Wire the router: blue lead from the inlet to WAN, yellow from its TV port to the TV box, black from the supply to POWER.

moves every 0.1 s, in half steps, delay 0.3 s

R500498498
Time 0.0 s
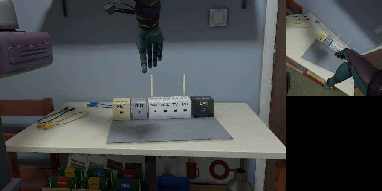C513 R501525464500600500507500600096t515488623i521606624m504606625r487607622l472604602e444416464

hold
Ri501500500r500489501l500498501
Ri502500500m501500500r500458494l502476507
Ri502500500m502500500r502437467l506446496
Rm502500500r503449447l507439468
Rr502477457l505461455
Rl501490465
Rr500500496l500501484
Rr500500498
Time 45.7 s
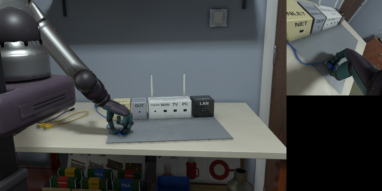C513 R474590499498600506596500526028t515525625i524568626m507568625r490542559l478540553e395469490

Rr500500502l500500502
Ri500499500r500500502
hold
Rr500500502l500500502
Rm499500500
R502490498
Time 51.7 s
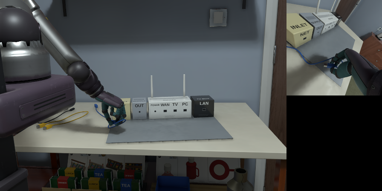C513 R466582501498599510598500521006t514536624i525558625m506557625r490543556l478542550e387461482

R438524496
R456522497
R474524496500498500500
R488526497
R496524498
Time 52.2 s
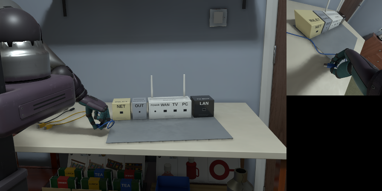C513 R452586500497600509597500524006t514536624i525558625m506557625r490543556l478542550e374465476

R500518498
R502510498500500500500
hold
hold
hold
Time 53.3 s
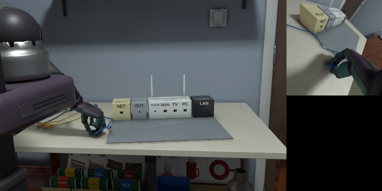C513 R449591500498600509597500525007t514536624i524558626m506558625r490542557l478541551e372470476

Rt500497500i499502500m500502500r500500502l500500502
Rr500500502
Rr500500502l500500502
Rr500500502
Rr500500502
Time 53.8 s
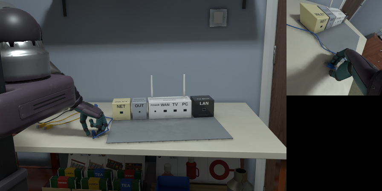C513 R449591500498600509597500525025t515527624i523567625m506567625r490541564l478539559e372470476

Rl501500501
R502498498
R502490498
R502480498500496500500
R502470498500480500500e501476490
R504464496498466500500e505472492
R507466491498458498500e514476499
R511474489498458498500e518482507
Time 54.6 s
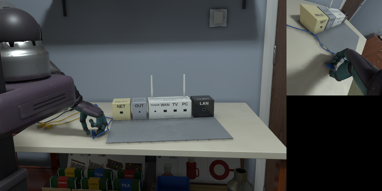C513 R449589500498600509597500526025t515527624i523567625m506567625r490541566l479539560e373467475

R511486489498466500500e517496511
R509496491500476500500e509506511
R505502492500486500500
R504502494
hold
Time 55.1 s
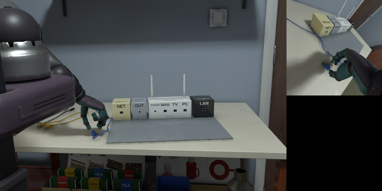C513 R451584499496600506586500551025t515527624i523567625m506567625r490541566l479539560e375465476

hold
hold
R498502500504504496500t500502500i500499500m500498500
R494504500507508489500t501509498i500496499m500495498r500500499l500500499
R486508501511514479500t500503500i500498500m500498500r500499500l500499500
R482510501516520471500t501509498i500495499m500496499r500500498l500500498
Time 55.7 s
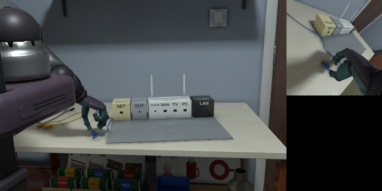C513 R451584498496600506585500553025t515527624i523567625m506567625r490541566l479539560e375466477

R478512501518522467500t500499500i500499500m500500501r500500501l500500501
R476514504518524465500t500508498i499496499m500495499r500500498l500501499
R476514504518524465500t499499501i500500501m500499500r500500501l500500501
R476516504516524467500t500507498i500496499m500496498r500500498l500500498
R484518503512516475500t499494502i501502501m500502501r500500501l500500501
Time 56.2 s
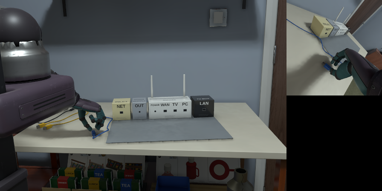C513 R448587499516598515589479541012t516535623i523562625m506562625r490540565l479539559e353486459

R492520503r500500501
R502518502502504494500
R508512501
R512510503498500502500
R514510505498500506500m500502502
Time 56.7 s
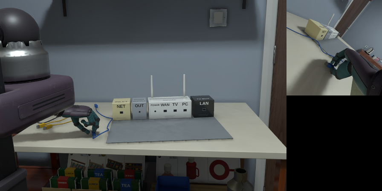C513 R446589500533592519588463530014t515533624i524562625m506562625r490540565l478539559e343507438

R514512505497500510500m500503503
R514512503495500514500
R510508501491498521500i500498499
R510510501490498527500t500499500m500498499
R510510503488498533500i499497499m500497499
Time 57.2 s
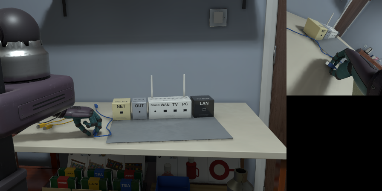C513 R448590501531593518589465529018t515532624i524564626m506565626r490540566l478539560e345504445

R510508503488500535500t500498500i499496499m500496499
R512506503489500539500i499498500
R512504503489500539500
R508502503492498529500t499496501
R506500502495498516500m500500499
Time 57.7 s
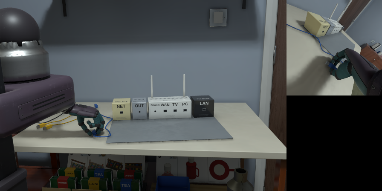C513 R449591501513598511594484531015t515533623i524563625m507563626r490540566l478539560e359482467

R500500500t499497501m500501500
Ri501501500m500502500
Rm500502501
Rt500498501
hold
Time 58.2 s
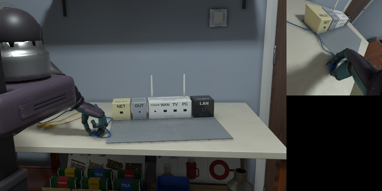C513 R450592502498600507595499531016t515531624i523562625m506562625r490540566l478539560e373470477

hold
hold
Rt500505500i500495500m500496501
Rt500506500
Rt500507499i500495500m500495500
